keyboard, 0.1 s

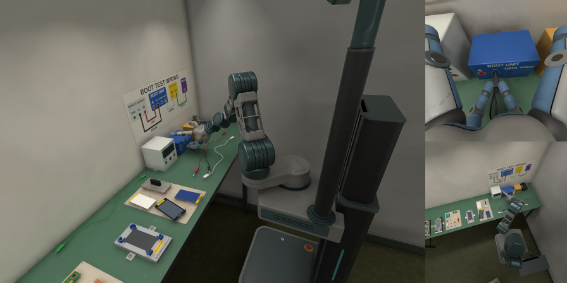R -184 572 1032, -74 59 31, 67 62 41, 125, tips 0 -126 136, 126 0 136, 0 18 161, -19 0 161. Base. Camera 635, -4 49 87, 100 9 0

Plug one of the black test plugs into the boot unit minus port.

> a3 w1 x15
